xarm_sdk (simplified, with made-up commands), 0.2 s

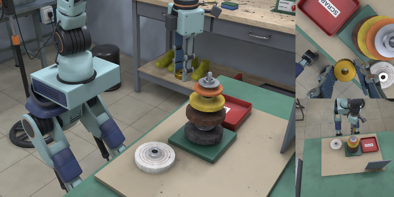R 484 20 212, 0 1 -100, 86 -50 0, 40. Base. Camera 922 -691 630, -53 67 -53, 78 62 0
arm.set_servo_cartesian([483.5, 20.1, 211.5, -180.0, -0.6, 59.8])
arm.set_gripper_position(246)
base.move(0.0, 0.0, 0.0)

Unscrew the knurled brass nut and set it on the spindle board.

arm.set_servo_cartesian([474.3, 22.8, 175.7, -180.0, -0.5, 43.9])
arm.set_gripper_position(191)
base.move(-0.1, -0.1, 0.0)
